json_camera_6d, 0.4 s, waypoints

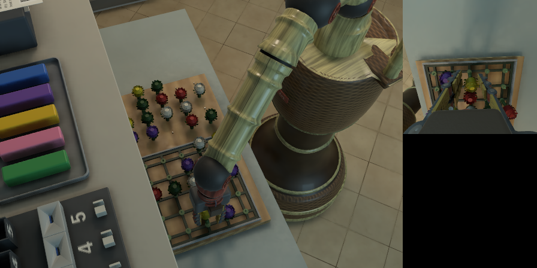R 17 225 1241, -2 51 86, -94 28 -19, 42. Camera 1272, 2 -51 -86
{"arm": {"position": [0.017, 0.225, 1.241], "rotation": [0.342, 0.814, -0.469, -0.940, 0.284, -0.191], "gripper": 0.042}}

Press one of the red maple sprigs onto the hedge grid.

{"arm": {"position": [0.018, 0.216, 1.228], "rotation": [0.342, 0.814, -0.470, -0.940, 0.284, -0.191], "gripper": 0.042}}
